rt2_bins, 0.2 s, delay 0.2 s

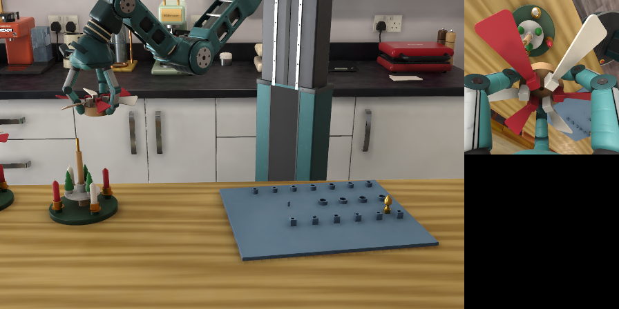R 635 -31 260, -1 1 -100, -92 39 1, 56, tips 0 -36 152, 31 18 152, -32 18 152. Base. Camera 1368 996 600, -71 -61 -35, -65 76 1

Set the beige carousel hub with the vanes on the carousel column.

0 136 120 126 128 128 128 183 128 128 128 128 128 128 128 128 128 128 128 128
